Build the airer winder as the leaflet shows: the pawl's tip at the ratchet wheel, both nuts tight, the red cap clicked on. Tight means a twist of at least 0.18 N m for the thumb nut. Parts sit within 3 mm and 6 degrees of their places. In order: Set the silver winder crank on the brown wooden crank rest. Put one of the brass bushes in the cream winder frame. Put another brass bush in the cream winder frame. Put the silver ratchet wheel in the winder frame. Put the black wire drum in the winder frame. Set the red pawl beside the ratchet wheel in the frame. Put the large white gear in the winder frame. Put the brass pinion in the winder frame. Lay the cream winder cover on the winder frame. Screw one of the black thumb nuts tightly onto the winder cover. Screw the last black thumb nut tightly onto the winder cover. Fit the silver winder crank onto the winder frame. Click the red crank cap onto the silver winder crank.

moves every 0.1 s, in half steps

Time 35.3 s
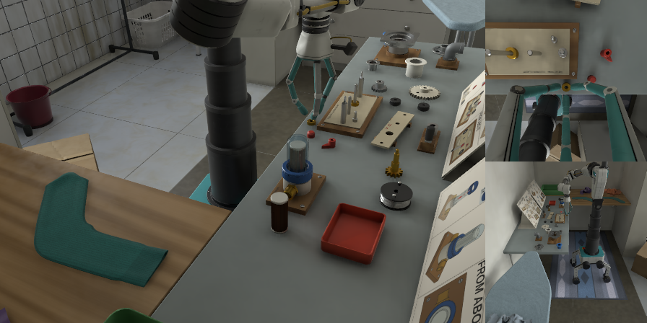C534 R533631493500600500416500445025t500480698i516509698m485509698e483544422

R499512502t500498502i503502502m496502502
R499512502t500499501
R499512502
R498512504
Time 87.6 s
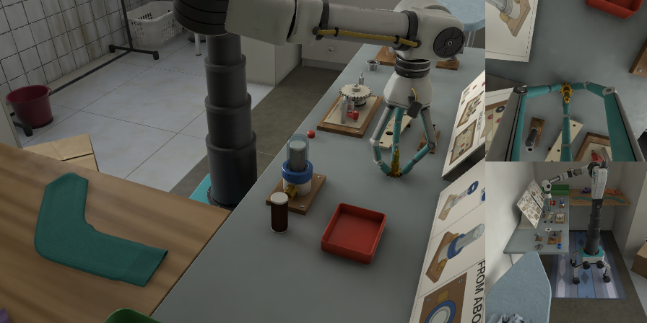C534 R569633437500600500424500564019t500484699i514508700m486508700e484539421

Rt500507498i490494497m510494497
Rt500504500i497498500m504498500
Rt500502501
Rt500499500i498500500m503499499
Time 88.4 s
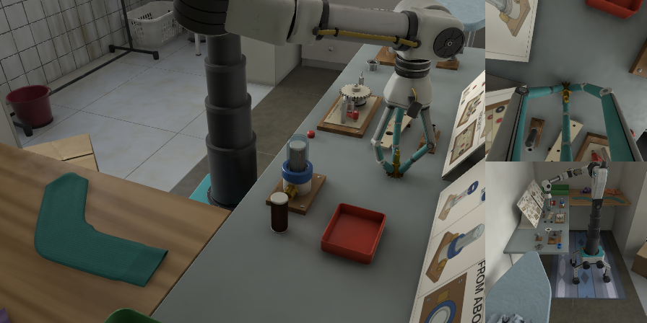C534 R569633437500600500424500564010t500488698i510505698m490505699e484539421

R498488504
R498480506t500512496
R497466512
R494456524500502500500
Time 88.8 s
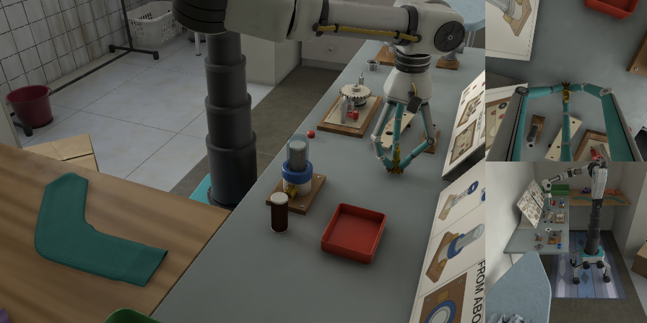C534 R569630438500600500424500564010t500488698i510505698m490505699e483538420

R490452544500504500500
R485452565500506500500
R481454590500508500500
R475456607500510500500
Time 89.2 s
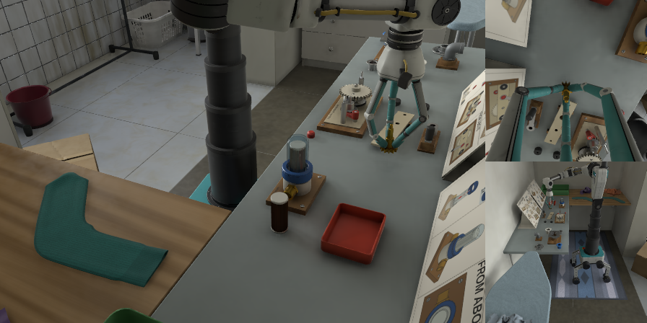C534 R566623448501600500426501567010t500488698i510505698m490505699e483537420

R472456625500512500500
R469454637500514500500e527502507
R469452641501514503500e537502510
R470454640501512503500e546504514
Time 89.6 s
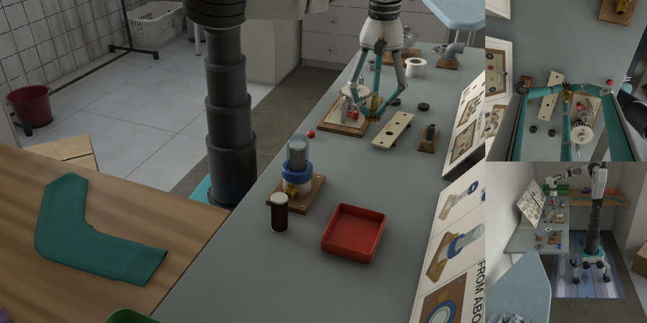C534 R562616470501600500431501573010t500488698i510505698m490505699e487537421

R471458627501512503500e548504514
R471462616502510501500e547510518
R477470599500510500500e543510516
R480478585500508500500
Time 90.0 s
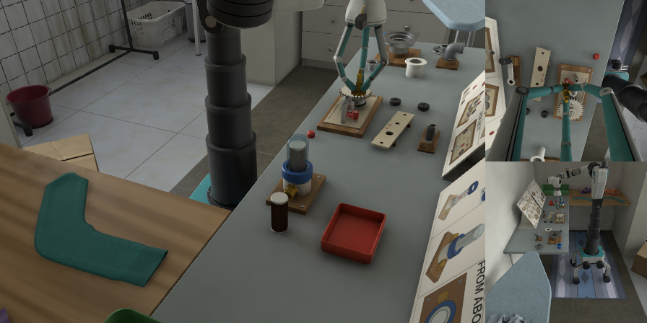C534 R558611488501600500436501576010t500488698i510505698m490505699e496538424

R485494565500506500500
R489508550502504501500
R491518531
R494522519
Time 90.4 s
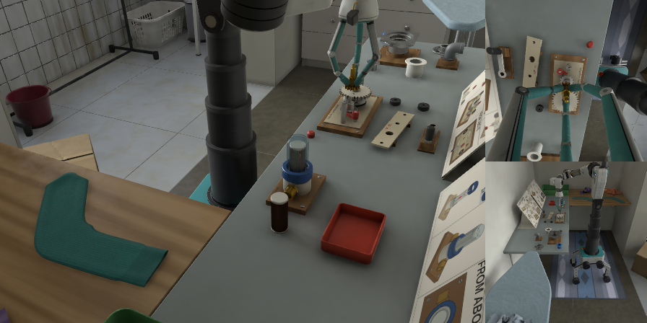C534 R556612495500600500437500578010t500488698i510505698m490505699e501541426

R496516509
hold
hold
hold
hold
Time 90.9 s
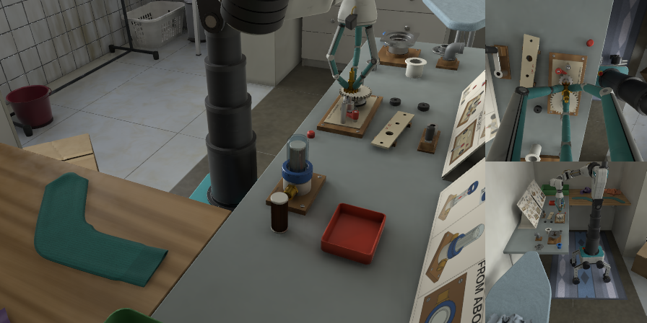C534 R556614496500600500437500578010t500488698i510505698m490505699e501542427

R500502504500494500500
R500506504502486501500i482491492m519490491
R500512504502482501500
R498514504502482501500
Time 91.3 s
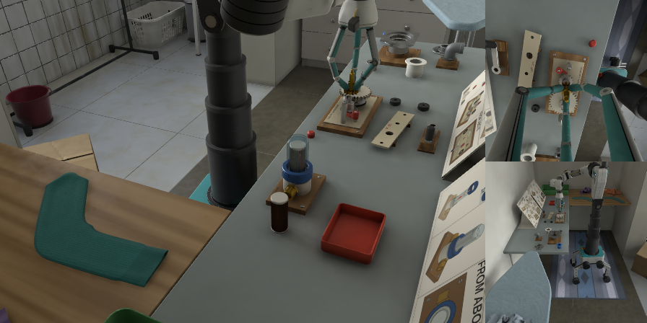C534 R556615496500600501432499573010t500488698i510506698m491505698e501542427

R497516501
R499516502
R499518502
R498520504
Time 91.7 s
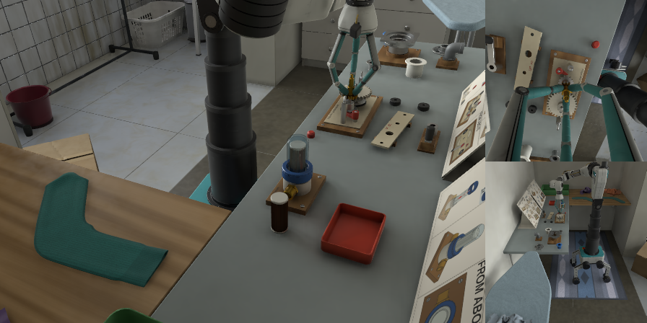C534 R556619496499600502430499571010t500488698i510506698m491505698e500543427

R498520504
R498518504
hold
hold
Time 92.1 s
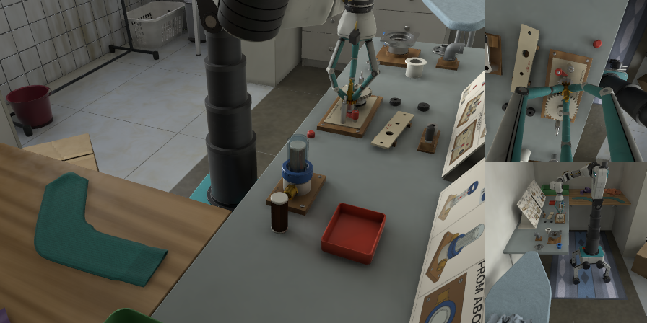C534 R556622496499600502430498571010t500488698i510505698m491505698e500545427

hold
R499498502
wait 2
Rt500506498i491495496m510495496
R499496502t500499500i500500501m501500500
R499494502i501500500m499500500
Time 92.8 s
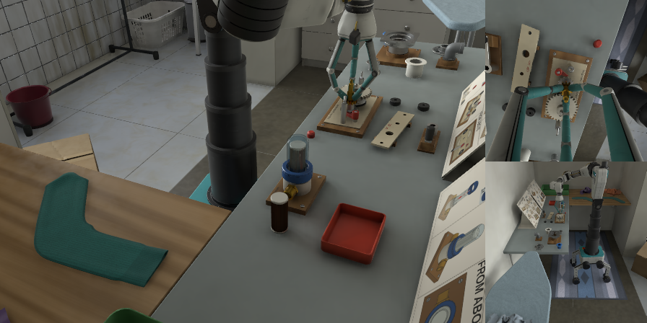C534 R556621496500600502430499571013t500487698i511506699m489506699e500545427

R499492502t500498500i501501500m499501500
R498482504t500498500i501501500m499501500
R498470504t500498500i502501500m498501500
R498450504t500491501i508505500m491505500
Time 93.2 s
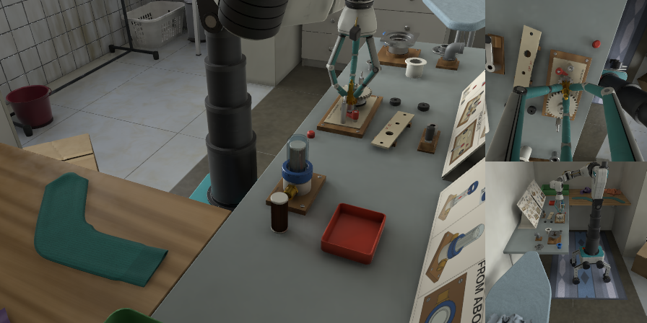C534 R556619496500600502430499571018t500484698i513507699m487507699e500544427

R499436502t500485501i513508500m486508500
R501430503500498500500t500481501i516510500m483510500
R503430499t500484500i515508500m486508500
R509448495500496500500t500491500
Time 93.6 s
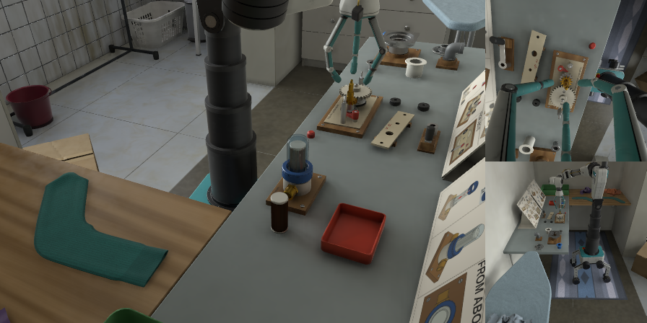C534 R557608496500600502429499570061t500462699i532518699m468518699e501540426

R517468486500496500500
R527498477500494500500
R537522470498492499500
R546546463498488499500
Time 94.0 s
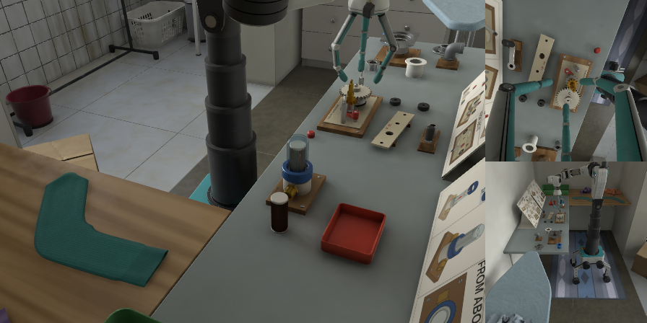C534 R561608492500600502426499568065t500461699i534519699m467519699e501539426

R554562456498486499500
R558570451498486499500
R559572449498486499500e506512507
R554564456496488498500
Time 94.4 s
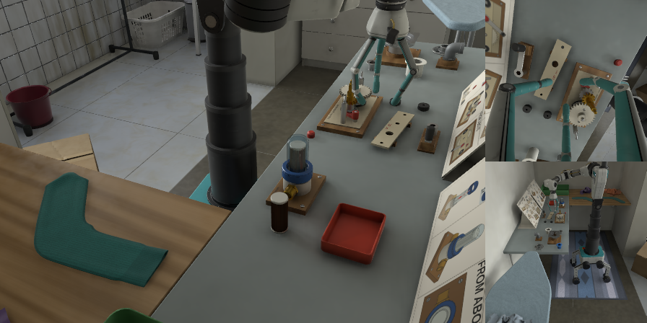C534 R571619484499600501421499562065t500461699i534519699m467519699e502541427

R545554463496490498500
R533538473496492498500
R523526482
R513514490499496497500
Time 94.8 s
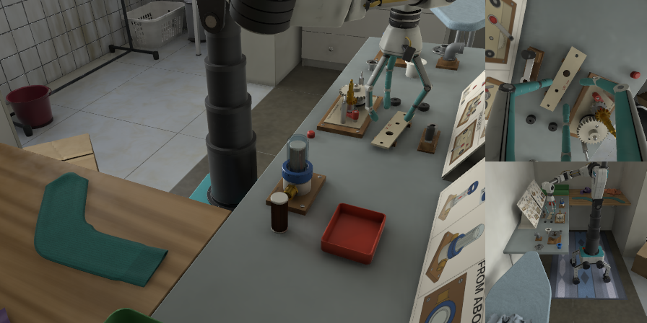C534 R576626479499600500419500558065t500461699i534519699m467519699e504543429

hold
hold
hold
hold
R498508504
